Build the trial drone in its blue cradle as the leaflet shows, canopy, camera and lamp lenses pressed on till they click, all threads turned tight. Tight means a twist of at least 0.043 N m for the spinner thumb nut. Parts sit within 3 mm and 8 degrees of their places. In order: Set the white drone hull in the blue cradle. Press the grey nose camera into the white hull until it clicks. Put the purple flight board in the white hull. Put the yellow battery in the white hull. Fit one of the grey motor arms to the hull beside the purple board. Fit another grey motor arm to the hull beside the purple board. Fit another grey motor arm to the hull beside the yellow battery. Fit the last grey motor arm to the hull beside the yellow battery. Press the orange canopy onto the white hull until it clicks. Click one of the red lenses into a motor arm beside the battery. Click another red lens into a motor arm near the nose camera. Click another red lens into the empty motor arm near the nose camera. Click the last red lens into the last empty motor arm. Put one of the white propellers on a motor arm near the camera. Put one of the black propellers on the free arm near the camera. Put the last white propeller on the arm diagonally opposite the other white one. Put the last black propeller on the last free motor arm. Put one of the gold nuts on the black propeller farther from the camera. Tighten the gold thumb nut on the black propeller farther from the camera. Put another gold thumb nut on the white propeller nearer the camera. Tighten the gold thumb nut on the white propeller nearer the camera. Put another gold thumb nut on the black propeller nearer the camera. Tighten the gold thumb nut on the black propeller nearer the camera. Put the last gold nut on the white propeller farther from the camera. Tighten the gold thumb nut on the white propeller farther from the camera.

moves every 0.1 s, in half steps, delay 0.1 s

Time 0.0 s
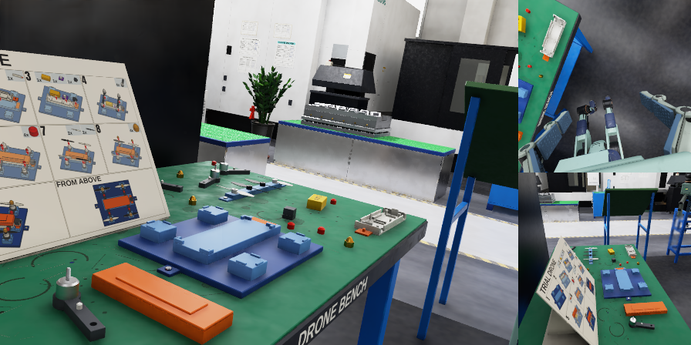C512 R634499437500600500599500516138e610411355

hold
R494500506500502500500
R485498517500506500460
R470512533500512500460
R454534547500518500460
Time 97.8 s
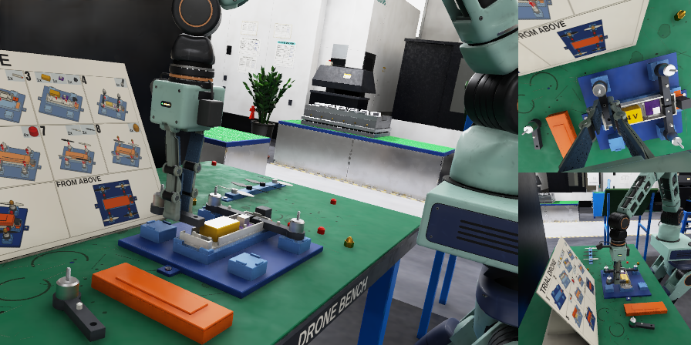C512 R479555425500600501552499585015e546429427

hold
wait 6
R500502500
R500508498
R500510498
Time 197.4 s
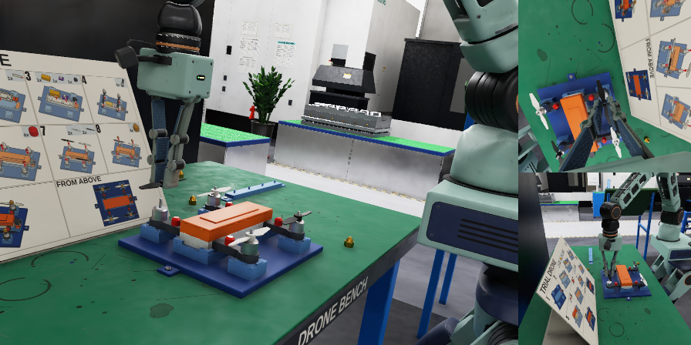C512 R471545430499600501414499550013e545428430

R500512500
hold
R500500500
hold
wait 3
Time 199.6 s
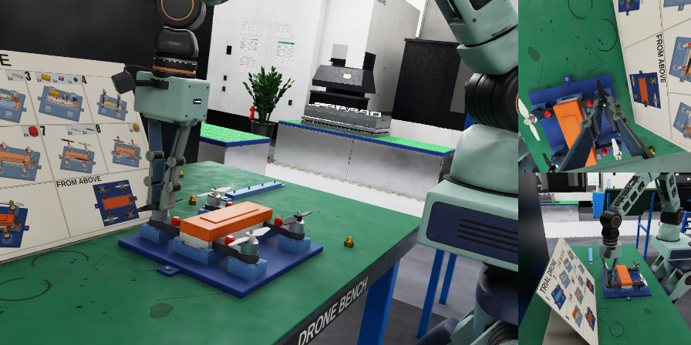C512 R471552429499600501414499551013e543431430

hold
R500502500500500498510
R500502500500500498508
hold
hold
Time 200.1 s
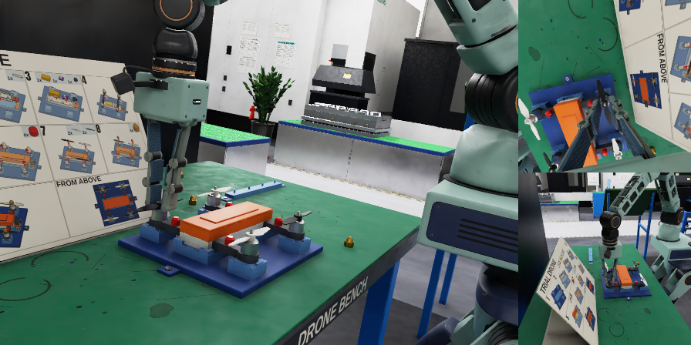C512 R471552429500600501414499551021e542431430

R498490500
R498468500
R501454510500502502500
R506452529500508502500
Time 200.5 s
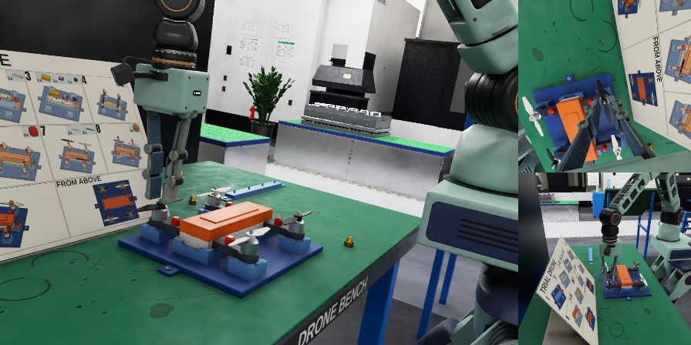C512 R471547430499600501414499551021e545428430

R510464557498514502507
R514478589499520506500
R520488610499526508500
R521494620497528508500
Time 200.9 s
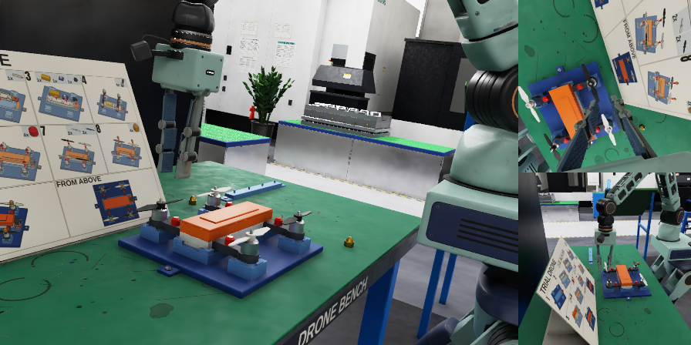C512 R474541448495600500423496563028e551423437

R518500625497528506500
R510504626497530506500e499502538
R497506626497532508500
R483506622497532508500
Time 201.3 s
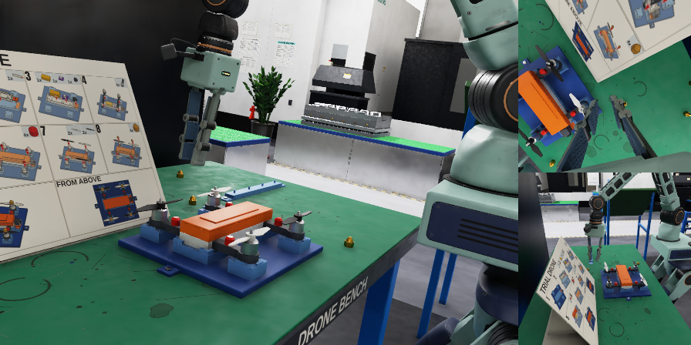C512 R477541476489599499440494580028e551423447

R471508621497532508500
R456512615495532509500
R443514609495532511500
R429516599495530511500
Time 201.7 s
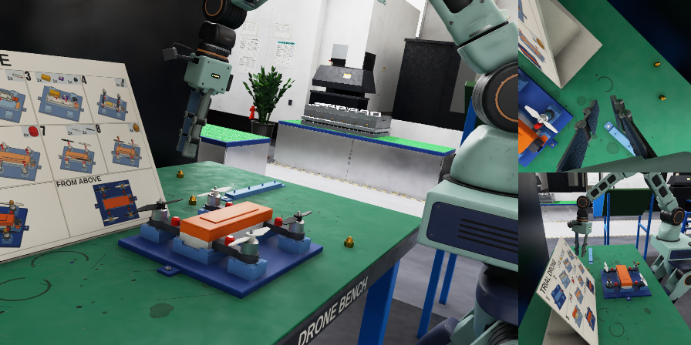C512 R468544502482598499462494592028e543432460

R416516591495528509500
R409518585493528509500
R410520581493528509500
R418524574495524509500
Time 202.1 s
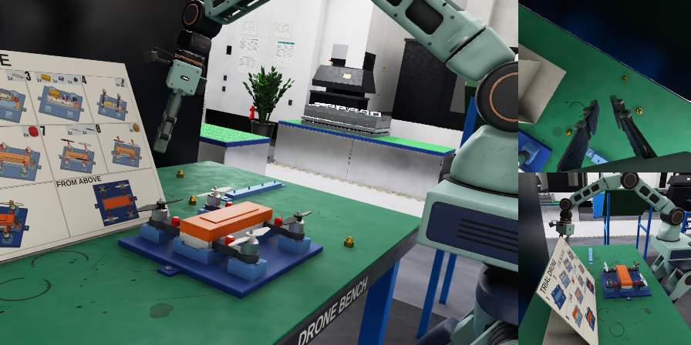C512 R449547522477597498483498598028e532452473

R430532560497520508500
R453542541497514506500
R471542522499510506500
R485532508
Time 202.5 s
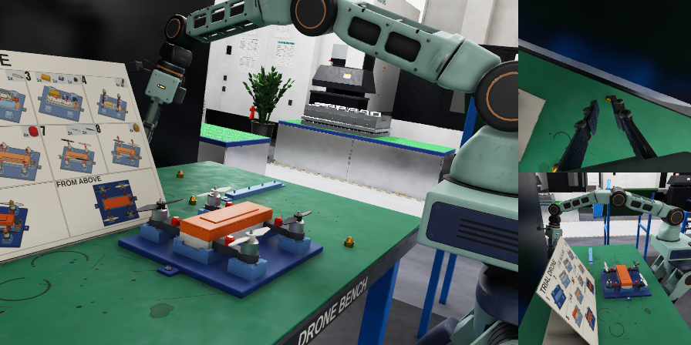C512 R438556532473596498494500600028e527473482

R494518501
hold
hold
hold
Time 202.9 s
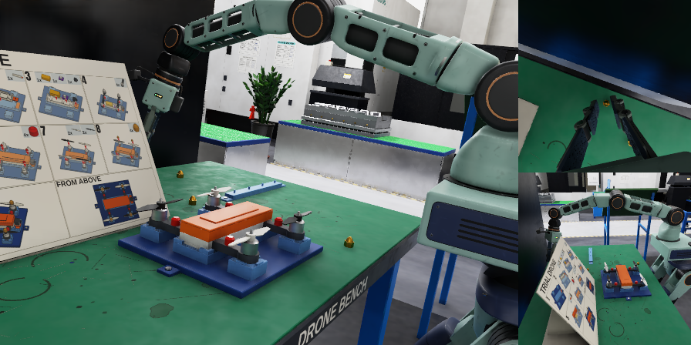C512 R437558532472596499495500600028e526474482

hold
hold
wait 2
R500506500500504500500
R498514502500510500500
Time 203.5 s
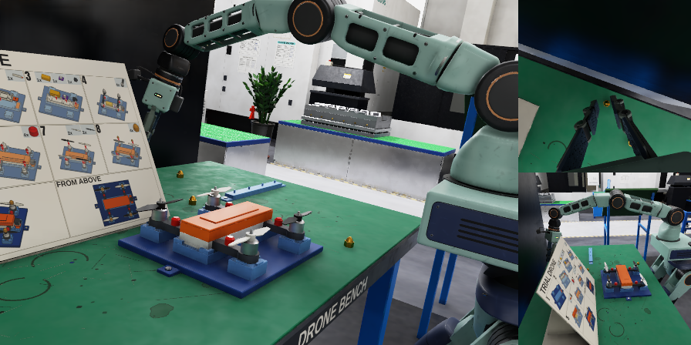C512 R437559532472596499496499600028e526473482

R498518502500510498500
R498520502500510498500
R498522500
R500524500
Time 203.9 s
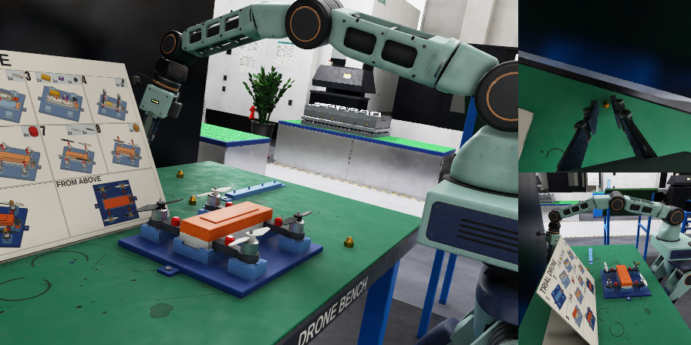C512 R437563532473596501502500600028e525476481

R500520500
R500514500
hold
hold
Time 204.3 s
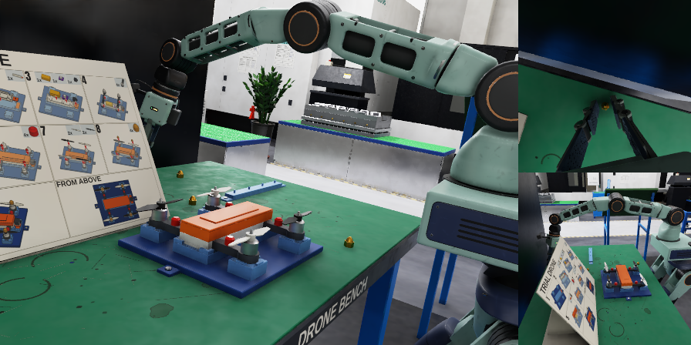C512 R437566532473596501502500600028e525477481

hold
R500500500500502500482
hold
hold
hold
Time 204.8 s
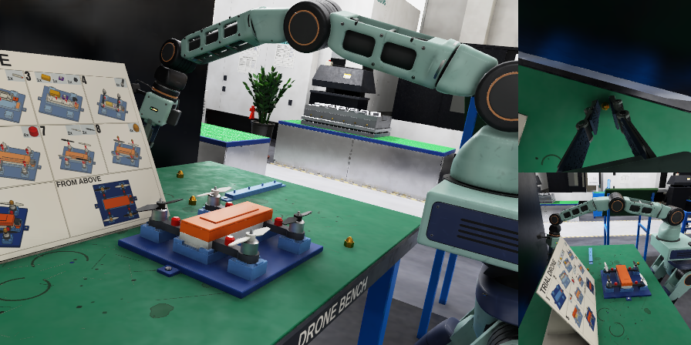C512 R437566532473596501503500600014e525477481

hold
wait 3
R501480496502498500500
R507460489502494500500
R520448467502484498500e504438473
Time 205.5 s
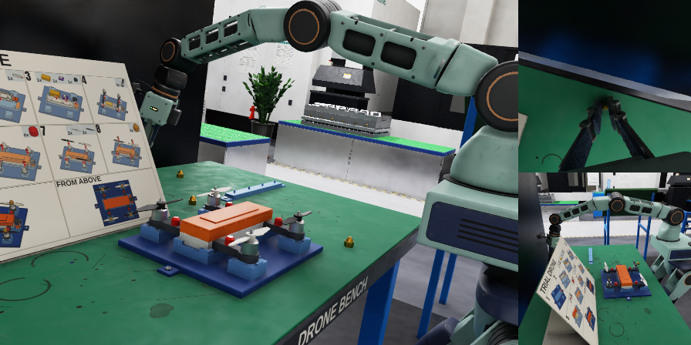C512 R437563531472596502502499600014e526473480

R531452445501474496500
R543456421503464494500
R555460405503456492500
R558466397501454492500
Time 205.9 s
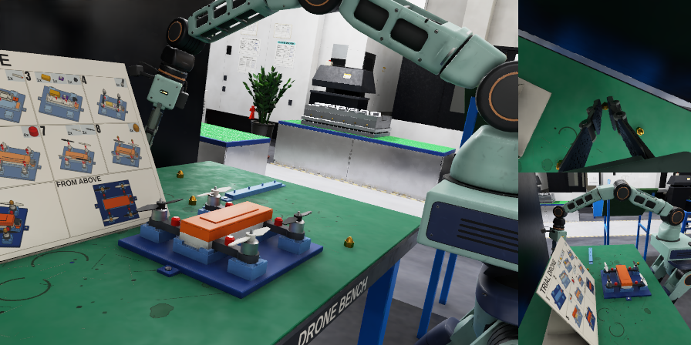C512 R445553518475597498480497598014e530452470

R558468397499452492500
R558468397499450492500
R556468397499452494500
R556468393499452494500
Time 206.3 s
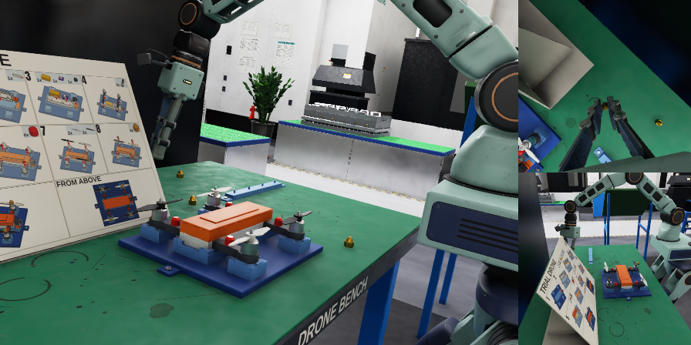C512 R458546495481598491446497584014e540436462

R554470393497450494500
R547472392495450497500e534462467
R541474389496450499500
R534478384496450499500
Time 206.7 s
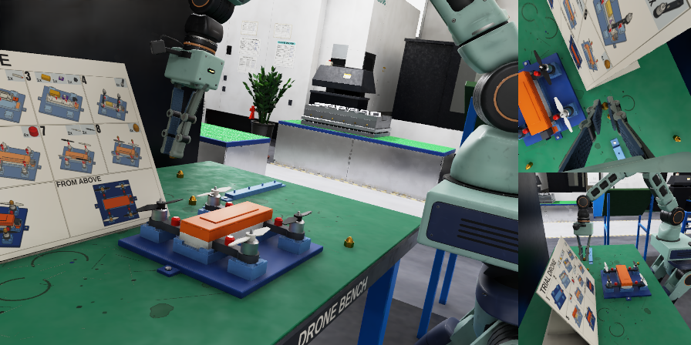C512 R469540472488598484419499559014e549426454

R524484384494452499500
R510490383494454499500
R496498387494456501500
R492508398492460503500
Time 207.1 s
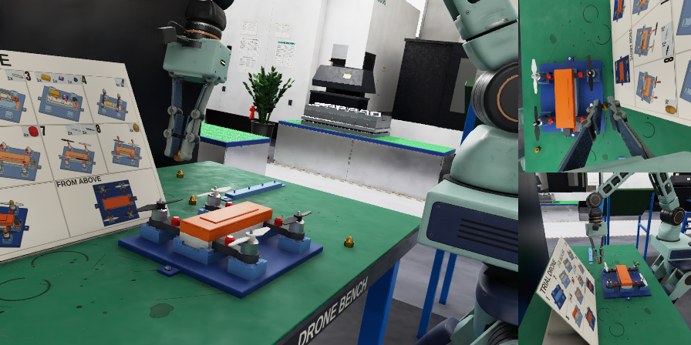C512 R473536446495597478404501526014e550424449

R493520418492470503500
R494530446494480503500
R496538468498488500500
R498532486
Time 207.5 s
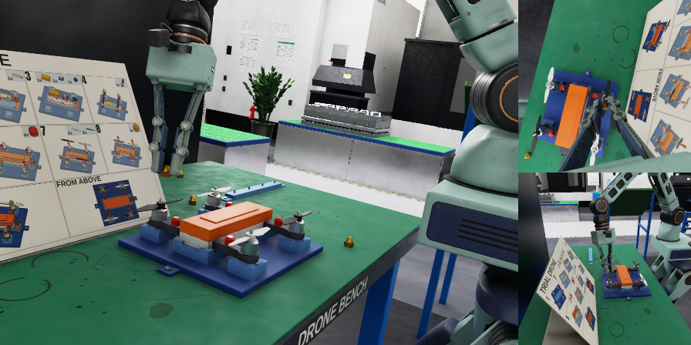C512 R471542430499596473400500505014e545428447

R499522496498500502500
R500510500
R500504500500500500500
hold
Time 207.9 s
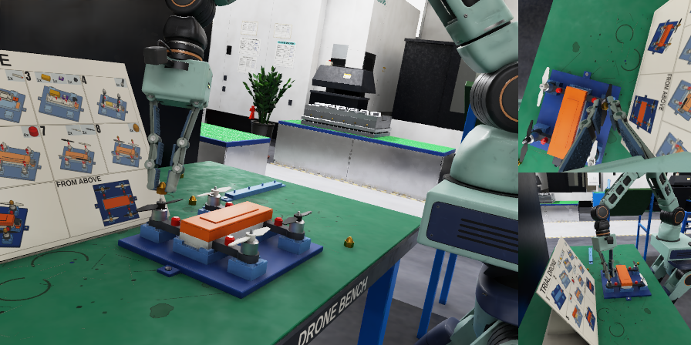C512 R471546429498596473400499504014e544429448

hold
hold
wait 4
R500502502
R498506502
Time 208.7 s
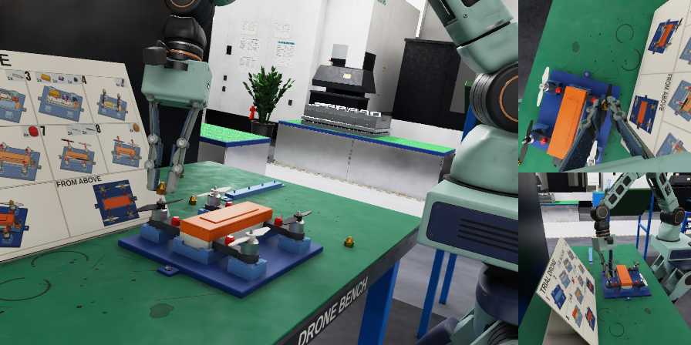C512 R471546429499596473400500504014e544429448

R498510500
R500512500
R500510500
R500510500
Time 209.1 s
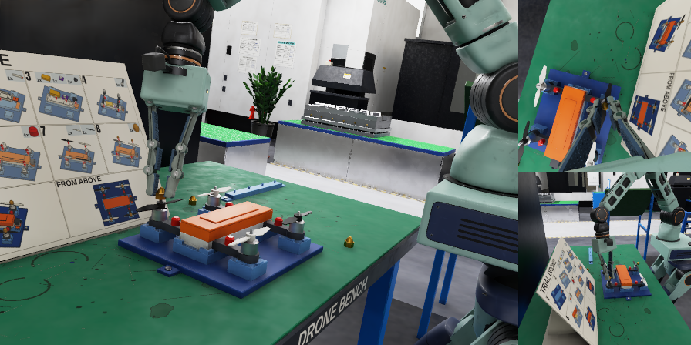C512 R471548429499596473400500504014e543430448

R500510500
R500500500
hold
hold
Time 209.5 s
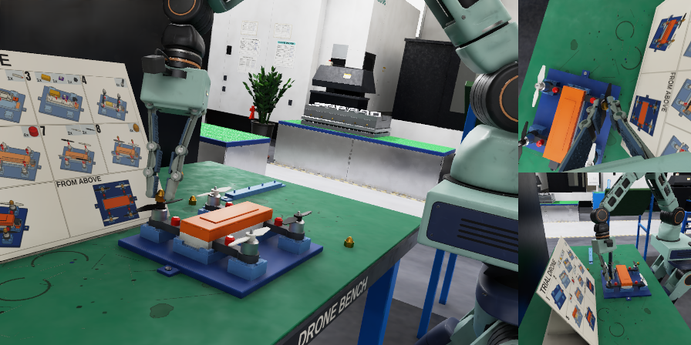C512 R471549429499596473400500504014e543430448

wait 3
R500500500500502500500
R500500500500510500500
R500500500500520500500
R500500500500528500500
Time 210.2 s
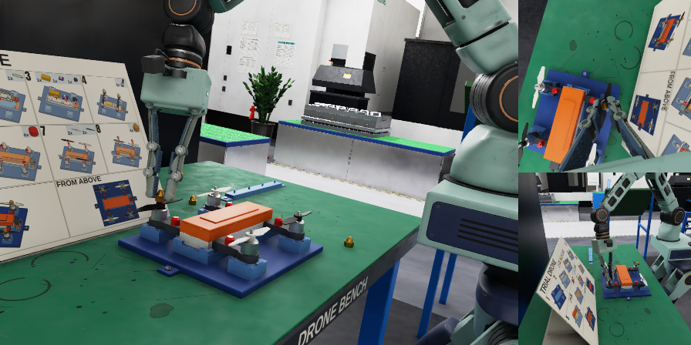C512 R471549429497596473400500510014e544429448

R500500500502532500500
R500500500502534500500
R500500500500534500500
R500502500500530500500
